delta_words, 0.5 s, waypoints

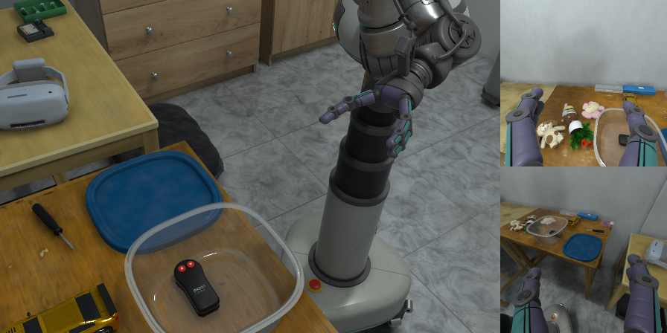R 52 415 1039, -51 41 -75, -84 -6 54, 83, tips 0 -50 96, 8 49 97, -8 49 97. L 134 355 439, -68 25 -69, -67 18 72, 81, tips 0 47 96, 8 -46 97, -8 -46 97. Camera 760, 2 69 73, 100 -3 0

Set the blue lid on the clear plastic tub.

R right 0 L left 80 down 30 away 40 tipnear 2 cw 13 tipright 14 close 33t500486500i500520500m500520500
